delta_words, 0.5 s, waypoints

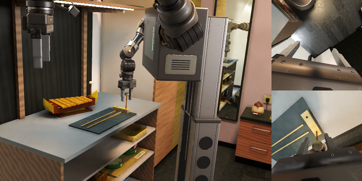R -33 489 1739, 0 100 0, 74 0 67, 51. L -247 121 777, 0 100 0, 13 0 -99, 110. Base. Camera 588, 1 24 97, 100 -5 0

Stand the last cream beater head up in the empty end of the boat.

R right 0 close 38 L right 0 B500500500
